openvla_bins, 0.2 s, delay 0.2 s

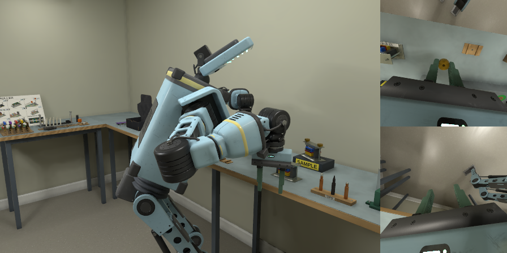R 242 186 921, 1 98 20, -94 -6 34, 49. L 282 71 1591, 1 98 20, -56 -17 81, 24. Base. Camera 541, -1 -98 -20

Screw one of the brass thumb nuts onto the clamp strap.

128 128 128 128 128 128 115 146 122 126 127 63 115 0 128 128 128
